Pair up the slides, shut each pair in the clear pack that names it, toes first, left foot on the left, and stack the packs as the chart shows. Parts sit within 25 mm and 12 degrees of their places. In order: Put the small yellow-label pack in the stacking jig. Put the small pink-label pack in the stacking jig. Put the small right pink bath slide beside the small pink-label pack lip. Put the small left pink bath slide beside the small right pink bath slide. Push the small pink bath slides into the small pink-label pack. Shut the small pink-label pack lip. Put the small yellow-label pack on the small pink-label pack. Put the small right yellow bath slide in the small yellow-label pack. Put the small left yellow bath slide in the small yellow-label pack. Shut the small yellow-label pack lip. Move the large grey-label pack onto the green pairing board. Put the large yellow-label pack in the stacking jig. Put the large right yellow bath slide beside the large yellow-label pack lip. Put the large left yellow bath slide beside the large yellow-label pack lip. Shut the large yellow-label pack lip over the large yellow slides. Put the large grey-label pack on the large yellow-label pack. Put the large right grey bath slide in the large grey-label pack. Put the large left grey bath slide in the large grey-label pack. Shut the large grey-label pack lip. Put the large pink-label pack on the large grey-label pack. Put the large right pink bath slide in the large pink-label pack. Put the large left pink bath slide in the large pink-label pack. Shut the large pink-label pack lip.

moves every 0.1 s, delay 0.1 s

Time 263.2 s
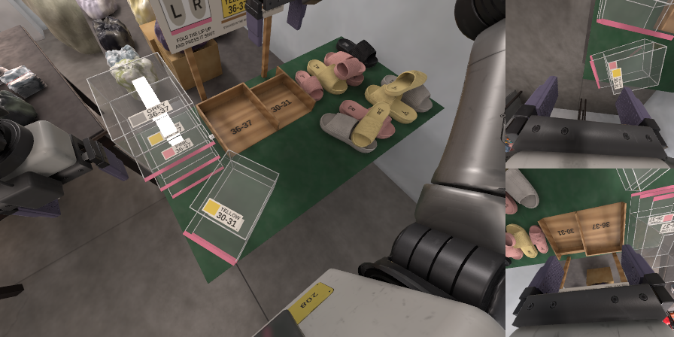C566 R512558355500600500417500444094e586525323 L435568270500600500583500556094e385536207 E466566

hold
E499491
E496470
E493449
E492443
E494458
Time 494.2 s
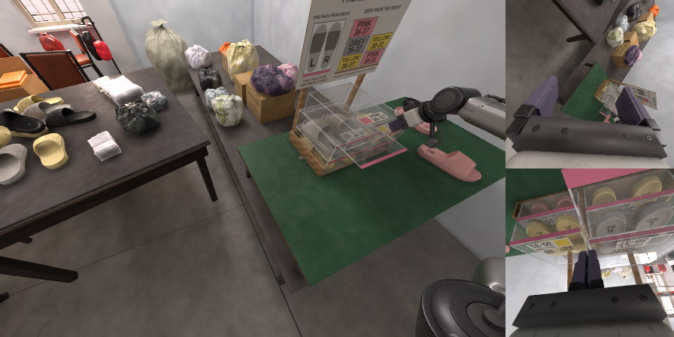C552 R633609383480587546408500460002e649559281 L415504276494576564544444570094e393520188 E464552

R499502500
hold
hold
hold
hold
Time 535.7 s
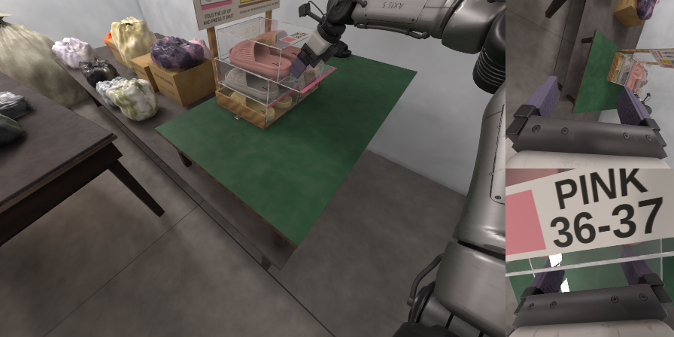C552 R540563402465589530566500575092e591519313 L415504276494576564544444570094e393520188 E464552

R513497489502500502500
R526496478503500503500
R531496474503500504500
R531496474503500504500
R527496476503500504500
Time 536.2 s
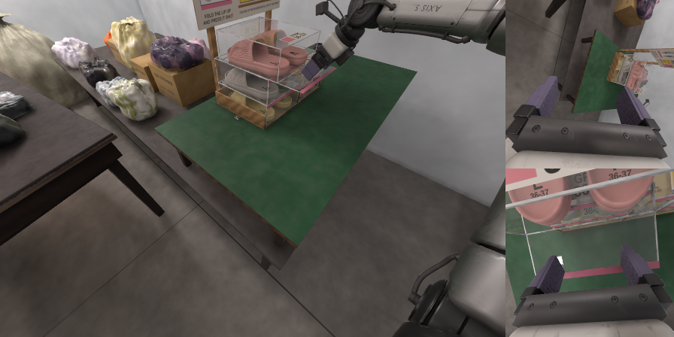C552 R550561393461585534566500575092e604518307 L415504276494576564544444570094e393520188 E464552

R523497479502500503500
R517498485502500502500
R511498491
R505499496
hold
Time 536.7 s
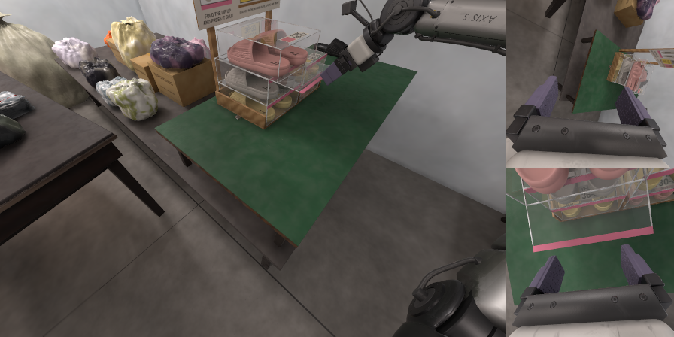C552 R560560384457582538566500575092e620520296 L415504276494576564544444570094e393520188 E464552

hold
hold
R500508500
R499517500
R499520500
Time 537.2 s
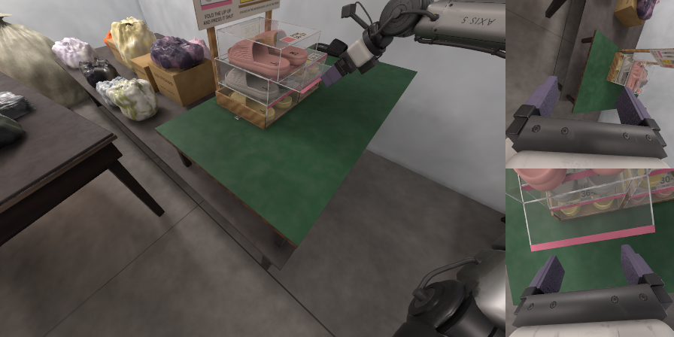C552 R560562384457582538566500575092e620520296 L415504276494576564544444570094e393520188 E464552

R499520500
R500520500500500501500
R499518500
R497511502
R495504505
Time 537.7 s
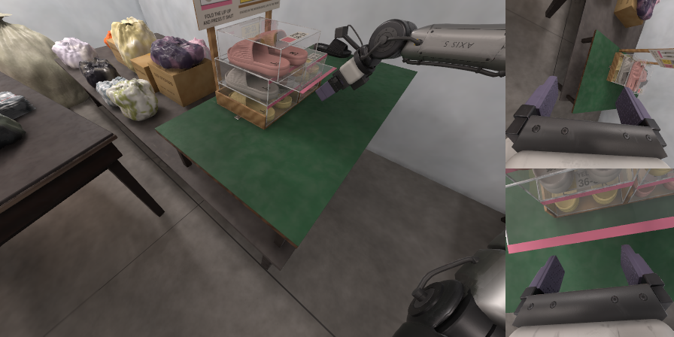C552 R559573385456582537566501575092e621524298 L415504276494576564544444570094e393520188 E464552

R493500506
R494498506
R496494504
R497489503
R497487503
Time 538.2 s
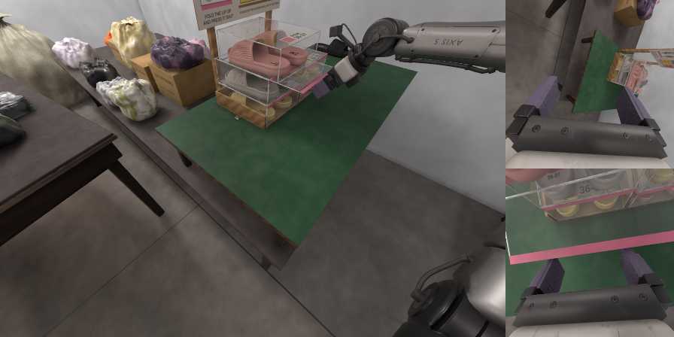C552 R556571387456582538566501575092e619524300 L415504276494576564544444570094e393520188 E464552

R496486503
R494484505
R493482506
R491480508
R489481510
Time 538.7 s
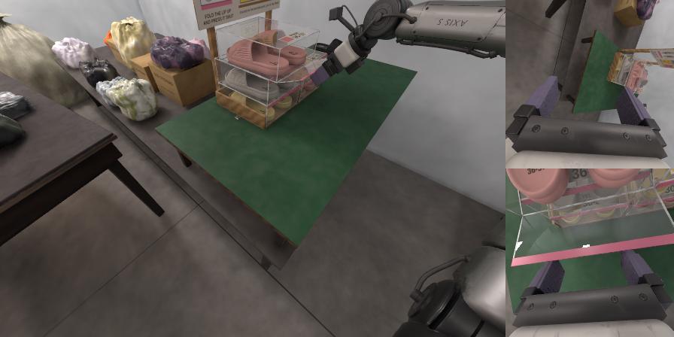C552 R553562390456582537566501575092e615521301 L415504276494576564544444570094e393520188 E464552

R486481512
R485482513
R483484515
R483488516
R483492515
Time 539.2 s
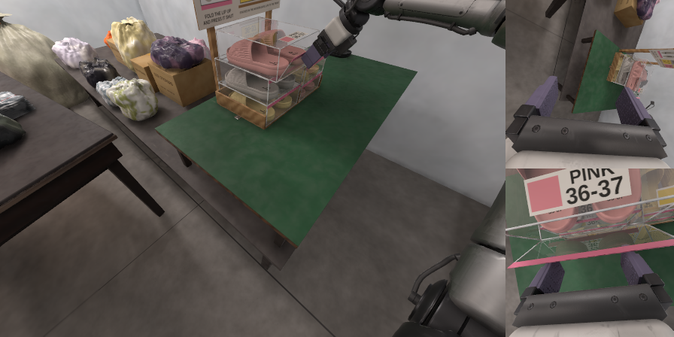C552 R545552398456582537566501575092e601517308 L415504276494576564544444570094e393520188 E464552

R484495513
R486498512
R486500512
R487501512
R487500511
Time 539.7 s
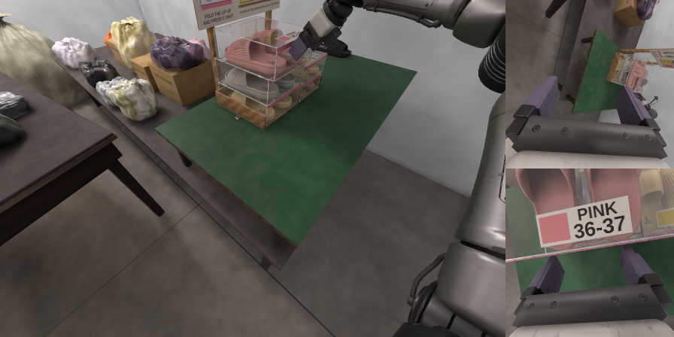C552 R537551405456582537566501575092e590518313 L415504276494576564544444570094e393520188 E464552

R492500506
R497500502
hold
hold
hold
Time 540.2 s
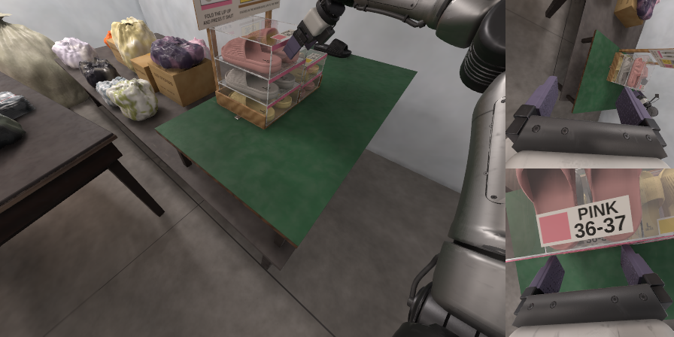C552 R535551406456582538566501575092e588519314 L415504276494576564544444570094e393520188 E464552

R504497497
R509494493
R516489487
R521485482500500499500
R525479479
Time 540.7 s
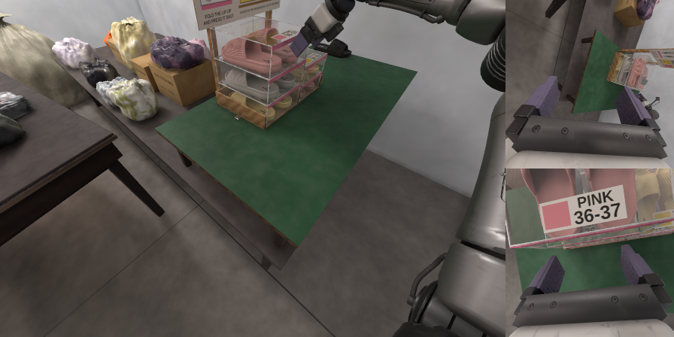C552 R541546401457582538566500575092e595516310 L415504276494576564544444570094e393520188 E464552

R527474477
R527467476500500500500
R527463476
R526462477
R523466480
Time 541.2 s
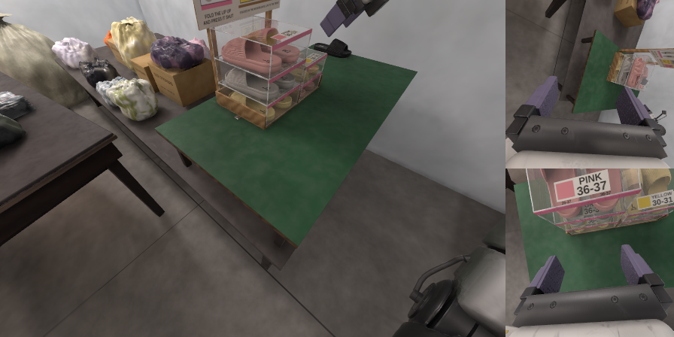C552 R556529388457582538566500575092e607511298 L415504276494576564544444570094e393520188 E464552

R517474485
R510483491
R504493496
hold
R500500500
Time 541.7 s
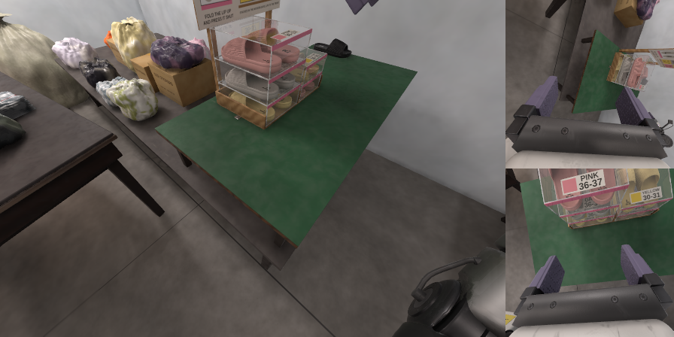C552 R561521384457582538566500575092e610509294 L415504276494576564544444570094e393520188 E464552

hold
hold
hold
hold
hold
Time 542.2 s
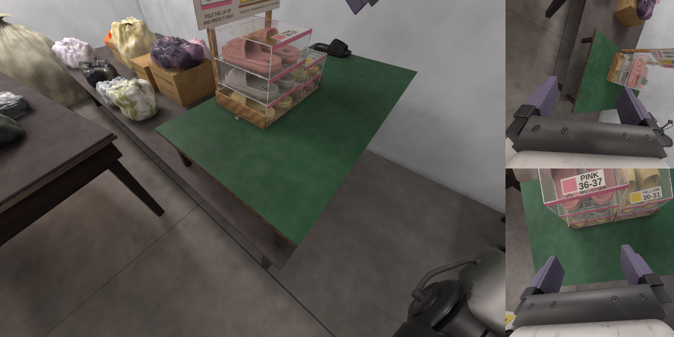C552 R561521384457582538566500575092e610509294 L415504276494576564544444570094e393520188 E464552

hold
hold
hold
hold
hold
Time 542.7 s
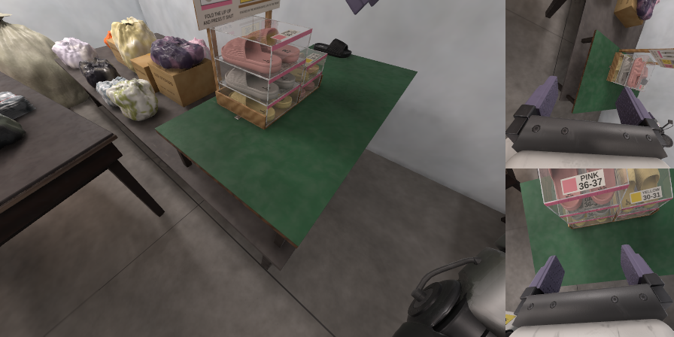C552 R561521384457582538566500575092e610509294 L415504276494576564544444570094e393520188 E464552

done
